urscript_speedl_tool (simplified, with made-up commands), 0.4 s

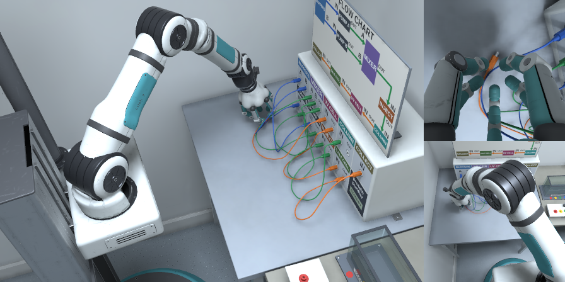R 64 1118 1192, 30 95 12, 37 0 -93, 34, tips 0 -26 146, 23 -8 146, 15 20 147, -14 20 146, -24 -8 147. Camera 1170, -7 72 69, 99 10 0

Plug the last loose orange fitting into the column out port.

speedl(in_tool([0.051, -0.025, 0.033, 0.26, 0.23, 0.10]), a=5)
rq_move(194)
set_thumb([0.000, 0.000, 0.000])
set_index([0.000, 0.000, 0.000])
set_middle([0.000, 0.000, 0.000])
set_ring([0.000, 0.000, 0.000])
set_little([0.000, 0.000, 0.000])
